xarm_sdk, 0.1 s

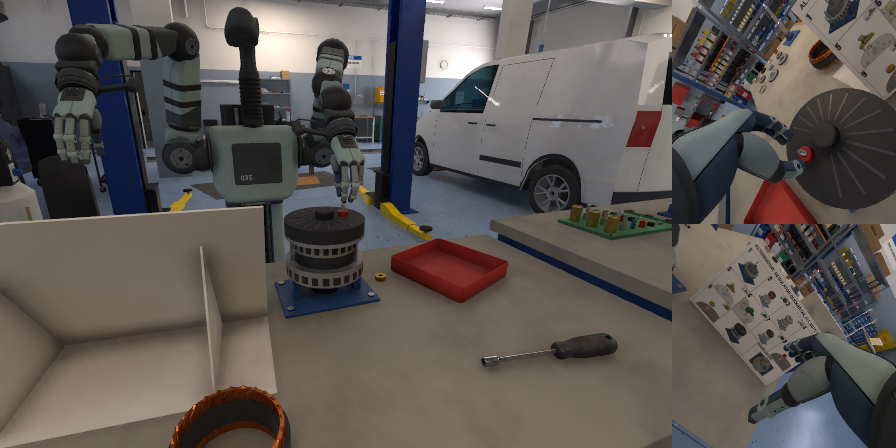R 456 -327 300, 0 0 -100, 100 0 0, 81, tips 13 -10 103, 18 89 104, 3 90 105, -11 90 102. L 562 121 218, 0 -1 -100, -100 0 0, 32, tips 12 -17 104, 20 -61 106, 5 -62 105, -9 -34 56. Base. Camera 1184 -106 384, -89 30 -33, 32 95 1
right.set_servo_cartesian([456.4, -327.4, 300.4, -179.9, 0.0, 90.0])
right.set_gripper_position(850)
right.move_thumb(12.5, -10.3, 103.3)
right.move_index(17.8, 89.0, 104.3)
right.move_middle(3.3, 89.6, 105.3)
right.move_ring(-10.5, 89.9, 102.2)
left.set_servo_cartesian([561.9, 120.5, 218.2, -179.9, -0.5, -89.9])
left.set_gripper_position(340)
left.move_thumb(12.4, -16.9, 104.2)
left.move_index(19.7, -61.5, 105.5)
left.move_middle(5.3, -62.0, 105.0)
left.move_ring(-8.6, -33.7, 55.7)
base.move(0.0, 0.0, 0.0)

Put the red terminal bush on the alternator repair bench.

right.set_servo_cartesian([456.5, -327.4, 300.3, -179.9, 0.0, 90.0])
left.set_servo_cartesian([561.7, 119.7, 200.3, -179.8, -0.5, -90.1])
left.set_gripper_position(341)
left.move_thumb(12.3, -16.9, 104.2)
left.move_index(19.7, -62.2, 105.6)
left.move_middle(5.2, -62.0, 105.0)
left.move_ring(-8.6, -33.7, 55.8)
base.move(-0.1, 0.0, 0.0)
